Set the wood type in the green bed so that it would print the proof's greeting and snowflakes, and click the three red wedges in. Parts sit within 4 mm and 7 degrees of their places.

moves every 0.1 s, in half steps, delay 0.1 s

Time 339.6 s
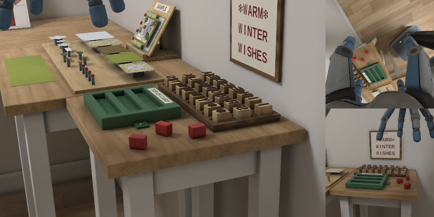C519 R459528436500600500436500577160t500407658i593500658m500593658r407500658e395472443

hold
B502500494
B507500480
B513500461
R501500498 B517499447
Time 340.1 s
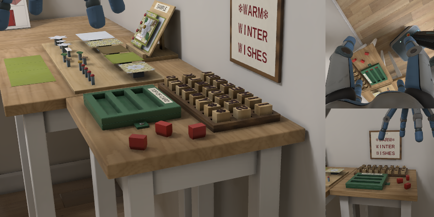C519 R458528430500600500441500581160t500407658i593500658m500593658r407500658e396472441

B520499440
R499500498 B520499443
B517499452
B511499466
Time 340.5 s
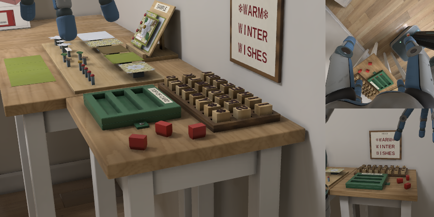C519 R455528414500600500456500590160t500407658i593500658m500593658r407500658e395472436

R499500502 B505500484
hold
hold
hold
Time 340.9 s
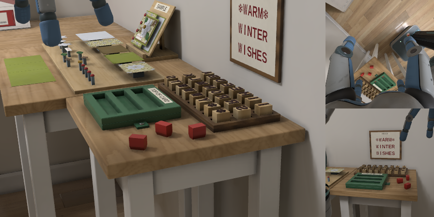C519 R454528412500600500458500591160t500407658i593500658m500593658r407500658e395472435

hold
hold
R504502507500504500500t500503500i497500500m500497500r503500500
R509504519500508500500t500512500i488500500m500488500r512500500
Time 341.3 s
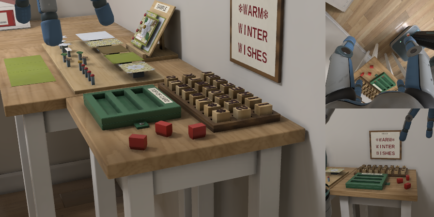C519 R454529412500600500459500591160t500407658i593500658m500593658r407500658e395473435

R518508534500510500500
R525512546500512500500t500511500i489500500m500489500r511500500
R532516558500512500500t500511499i490500499m500490499r510500499
R538518566500514500500t500511500i489500500m500489500r511500500
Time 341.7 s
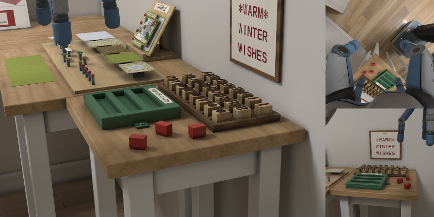C519 R459531422500600500467500595138t500422658i579500658m500579658r421500658e398475436

R542520575500514500500t500511500i489500500m500489500r511500500
R546524583502516501500t500512500i489500500m500489500r511500500
R548526585502516499500t500512500i489500500m500489500r511500500
R549528588501516498500t500511500i489500500m500489500r511500500
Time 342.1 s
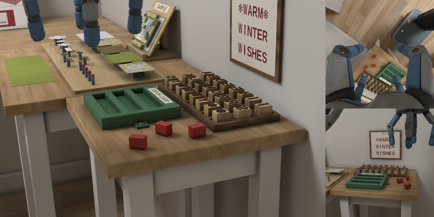C519 R469536439500600500479500598110t500437658i566500658m500566658r434500658e405480440

R547528587500516500500t500512500i489500500m500489500r511500500
R549530588500518500500t500512500i489500500m500489500r511500500
R548532583501518498500t500512500i488500500m500488500r512500500
R545532580501516498500t500512500i488500500m500488500r512500500
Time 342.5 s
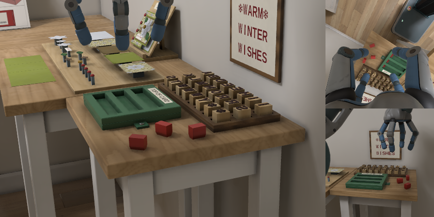C519 R480543458500600500492500600084t500451658i554500658m500554658r446500658e415487448

R543532578500516500500t500512500i488500500m500488500r512500500
R543532573500518500500t500513500i487500500m500487500r513500500
R538532566501518498500t500513500i487500500m500487500r513500500
R533532563501516498500t500513500i487500500m500487500r513500500
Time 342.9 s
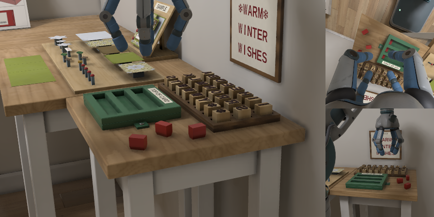C519 R489550474499600500506500600054t500466658i539500658m500539658r461500658e425493456

R532532558501516498500t500506500i487500500m500487500r513500500
R531530554501516498500t500506500i489500500m500489500r511500500
R527528546501516498500t500511496i485500494m500485494r515500494
R522526541500514500500t500502499i496500499m500496499r504500499
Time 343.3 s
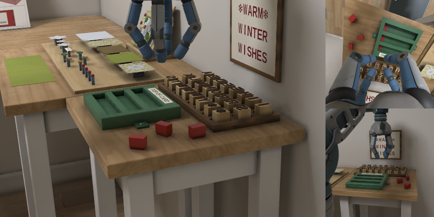C519 R495557486500600500518500598030t500476657i525500657m500525657r475500657e431500463

R519526536500514500500t500499500i499500500m500499500r501500500
R518524532501514498500
R517522529501514498500
R514520526500512500500
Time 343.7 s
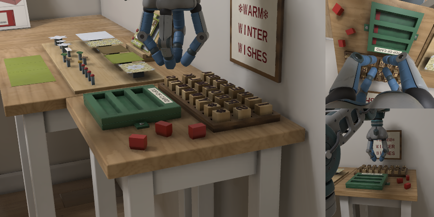C519 R499562493500600500528500596029t500476657i524500657m500524657r476500657e436506467

R513518522500512500500
R510516517500512500500
R509514515501510498500
R507512512501510498500
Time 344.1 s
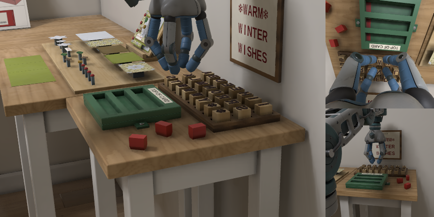C519 R501566497500600500536500593030t500476657i524500657m500524657r476500657e438509470

R506508508500510500500
R504506507500508500500
R502506507
R501504504500502500500
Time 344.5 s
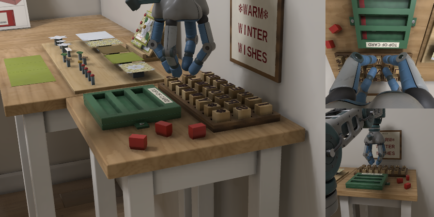C519 R502567499500600500542500591030t500476657i524500657m500524657r476500657e439511472

R503504503
hold
hold
hold
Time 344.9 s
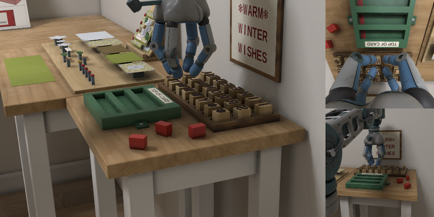C519 R503568499500600500542500591030t500476657i524500657m500524657r476500657e439511472

hold
R499500502
hold
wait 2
R506510500
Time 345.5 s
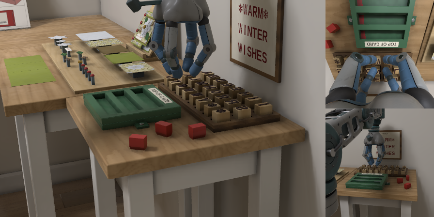C519 R503568500500600500542500591030t500476657i524500657m500524657r476500657e439511472

R513522499
R515524500
R513520499499502498500
R506520500
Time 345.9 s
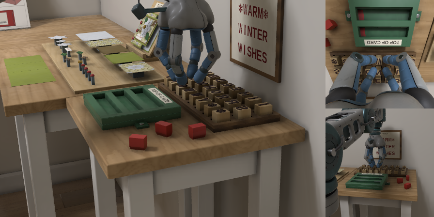C519 R506572500500600500542500591030t500476657i524500657m500524657r476500657e441517472

R502520501500500500500
R500520500
R500522500
R500520500
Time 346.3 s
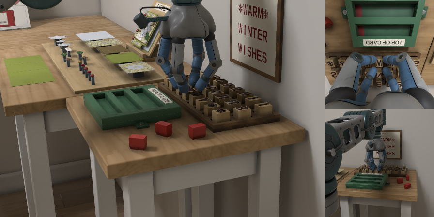C519 R506577499500600500542500591030t500476657i524500657m500524657r476500657e442521472

R500514500
hold
Rt500501500
R500500500
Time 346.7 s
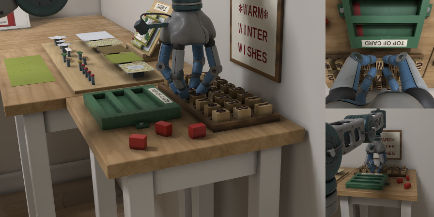C519 R506579499500600500542500591031t500475657i525500657m500525657r475500657e442523472

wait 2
Rt500501500
Rr501500500
Re511502497
Rm500499500e518500494
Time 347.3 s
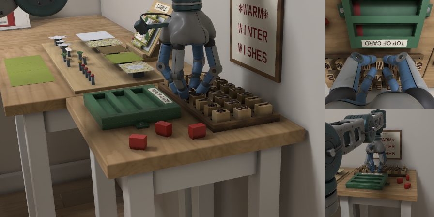C519 R506579500500600500542500591030t500475658i525500657m500525657r475500658e443523472

Re518500496
R500494500
R500478500i499500500
R494464498t500502500
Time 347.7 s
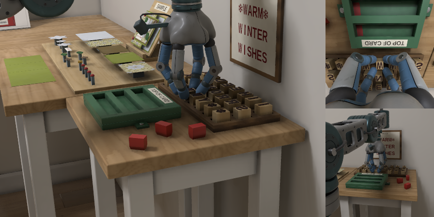C519 R506578500500600500542500591030t500475658i525500657m500525658r475500658e445521472

R486464492
R474470481
R457482468t500501499
R439492459e454490463
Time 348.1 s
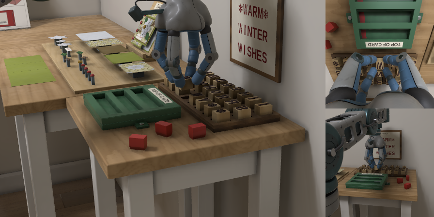C519 R502571497501600500543500590030t500476658i525500658m500525658r475500658e439515468

R426496451
R423500446t500501499m500498499
R420500443
R423504446r501500499
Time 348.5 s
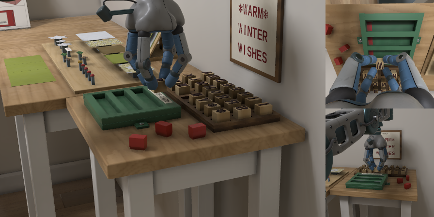C519 R486570486501600500543500590030t500476657i525500658m500525658r476500658e425515459

R430506452m500498499
R442508462
R458510472i498500500r501500500
R472514480
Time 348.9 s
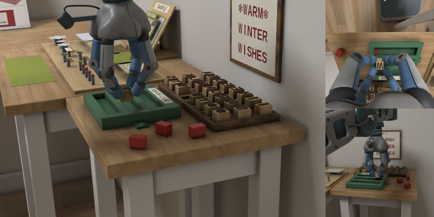C519 R472571476501600500543500590030t500476657i525500658m500525657r476500657e414516455

R484514490t500501500i498500499
R493512496
R498508499
Rm500498499
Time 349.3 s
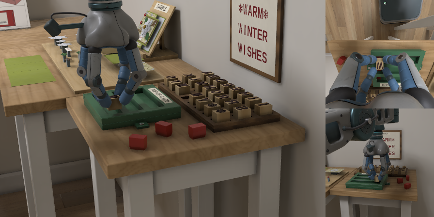C519 R469574474500600500542500591030t500476657i524500658m500525657r476500658e412518454

hold
hold
Rr502500500
hold
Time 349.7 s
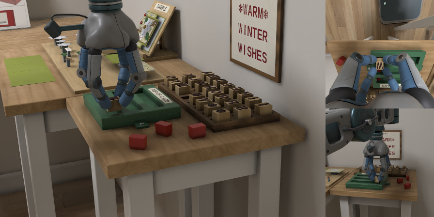C519 R469574474500600500542500591030t500476658i524500657m500524657r476500658e412518454

hold
R500504500r502500499
R499506498500502500500m500497500
R499510498
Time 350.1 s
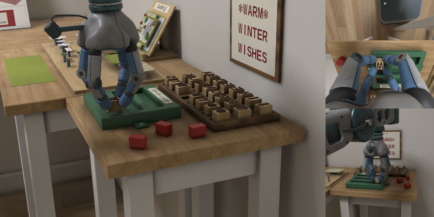C519 R469575474500600500543500590030t500476658i524500657m500524657r476500658e412519454

R500512500r501500499
R500512500
R500508500
Ri499500500
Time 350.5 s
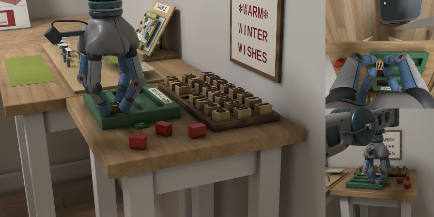C519 R469577474500600500543500590029t500476657i524500657m500524658r476500657e412521454

Rm500498499
hold
Rm500498498
Rt500498499i502500499m500501498r498500499
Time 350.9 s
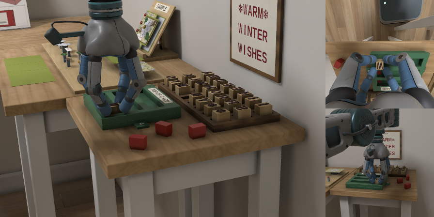C519 R469577474500600500543500590030t500476657i524500658m500524658r476500657e412521454

Rt500497499i503500499m500502498
Rt500497500i503500499m500502499r497500500
Ri502500500m500502500
Rm500502501
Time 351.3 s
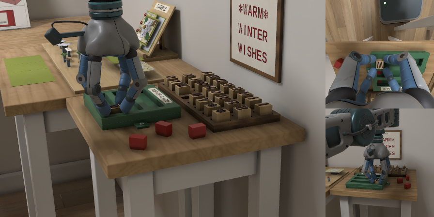C519 R469577474500600500543500590036t500472657i527500657m500527657r473500657e412521454

hold
Rm500501501
hold
R500498500
R500488500
R502476501
R509472505e501472502
R522476510t500503500i497500500m500497500r503500500e511476505
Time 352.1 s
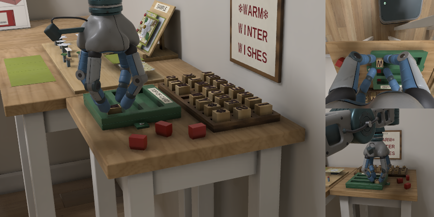C519 R470574474500600500543500590036t500472657i527500657m500528657r473500657e412517454

R541484517t500509497i488500495m500487495r512500495e533486507
R560492524t500503500i497500500m500497500r503500500
R575496530t500510495i485500493m500484493r515500493
R583500537t500497501i504500502m500503502r496500502
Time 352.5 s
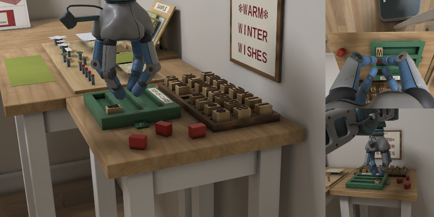C519 R480571478500600500543500590024t500478656i521500655m500521655r479500655e423514457

R587500538i504500502m500504502r496500502
R586500535499498498500t500495503i508500504r492500504
R578500533m500505502
R569500529
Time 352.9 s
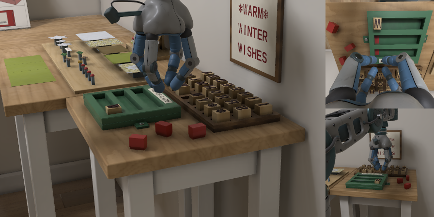C519 R498571486499600500543500591028t500476657i523500657m500523657r477500657e439514463

R554500523
R538502514
R523502508
R512504503501500498500
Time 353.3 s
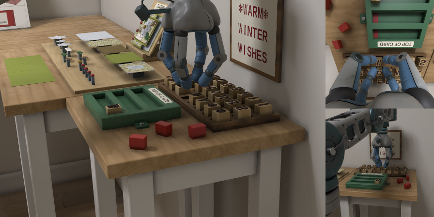C519 R508571490500600500543501591029t500476657i524500657m500524657r476500657e446515468

R506502502
hold
hold
hold
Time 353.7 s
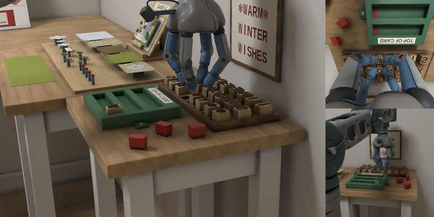C519 R509571491500600500542500591029t500476657i524500657m500524657r476500657e447515468

R500502500
hold
hold
hold
R500512500
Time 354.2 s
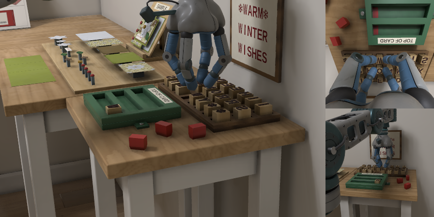C519 R509572491500600500542500591029t500476657i524500657m500524657r476500657e447516468

R501524498500498500500
R501530498
R498526499
R499518502
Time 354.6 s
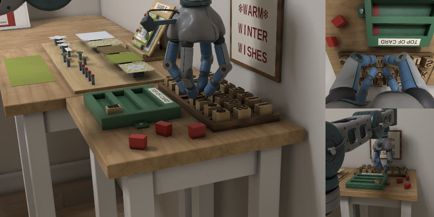C519 R509577490500600500542500591029t500476657i524500657m500524657r476500657e447521467

R500512500
R500508500
hold
hold
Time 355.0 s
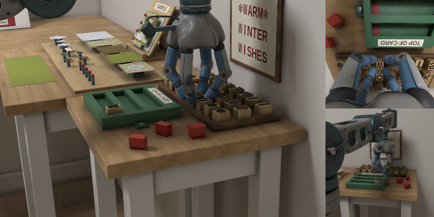C519 R509579491500600500542500591030t500476657i525500657m500525658r475500657e447523467

hold
R500484500i499500500
R498468499
R491462495m500499500
R479466492r501500500
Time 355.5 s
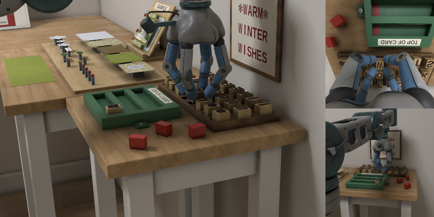C519 R509575490500600500542500591030t500476657i525500658m500525658r475500657e446518467

R459476483
R441488474
R426496468
R420500466i498500500m500498499
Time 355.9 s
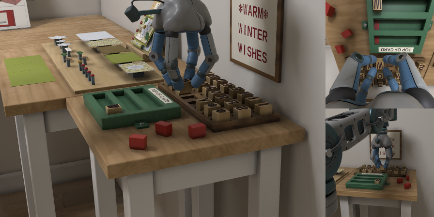C519 R499570486501600500542500591030t500476657i525500658m500525658r475500658e436515461

R421502469
R431506471
R448510478
R463512484
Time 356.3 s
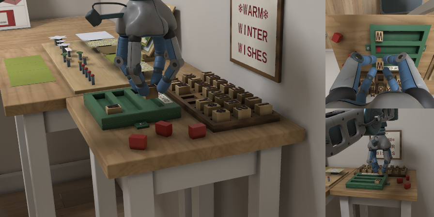C519 R483571479501600500542500591030t500476657i524500658m500524658r475500658e423516457

R477514492
R489514495
R496510499i498500499
Rr502500499
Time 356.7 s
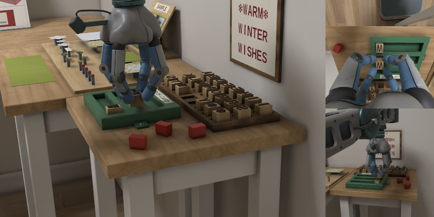C519 R479574478501600500542500591030t500476657i524500658m500524658r475500658e420518456

R498502499
hold
hold
hold
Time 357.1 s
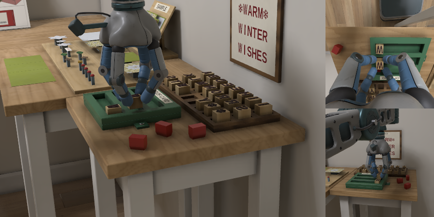C519 R479574478500600500542500591030t500476657i524500658m500524658r476500657e420518456

R500502500i499500499
R500504500
R500508500
R500512500i498500499
R500512500
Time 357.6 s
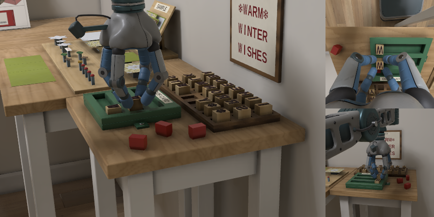C519 R479576478500600500542500591030t500476657i525500657m500524658r476500657e420520456

R500508500
Rr502500500
hold
R500500500
